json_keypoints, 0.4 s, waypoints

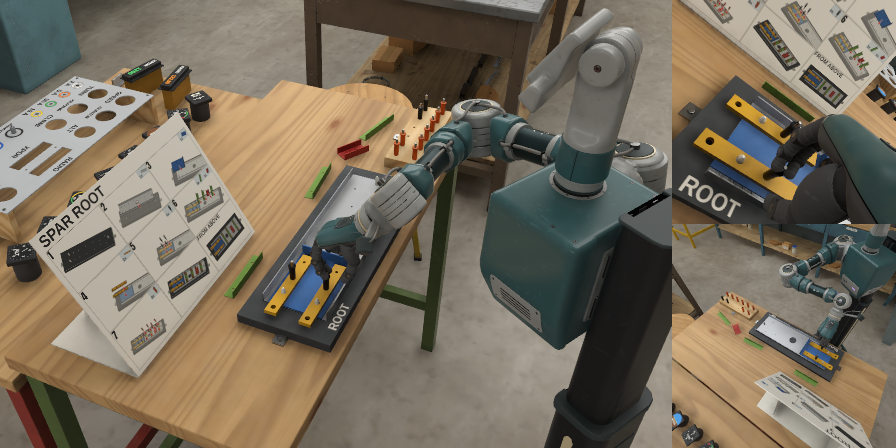R 356 214 80, 0 2 -100, 86 52 1, 22, tips 15 27 124, 24 64 124, 6 65 124, -10 40 66, -21 39 59. Base. Camera -437 768 1013, 63 -44 -64, -58 -82 0
{"arm": {"points": [355.8, 212.1, 199.9, 338.3, 203.4, 79.7, 374.2, 225.1, 80.2], "thumb": [15.2, 27.4, 124.3], "index": [23.6, 63.7, 124.2], "middle": [6.1, 64.9, 124.2], "ring": [-9.6, 40.5, 65.9], "little": [-21.3, 39.2, 59.5]}, "base": [0.0, 0.0, 0.000]}

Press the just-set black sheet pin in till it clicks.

{"arm": {"points": [357.4, 214.0, 199.3, 335.6, 201.5, 79.5, 376.5, 226.0, 79.0], "thumb": [15.2, 27.5, 124.3], "index": [23.5, 71.2, 127.3], "middle": [7.2, 69.8, 127.2], "ring": [-9.7, 40.6, 65.9], "little": [-21.2, 39.2, 59.3]}}
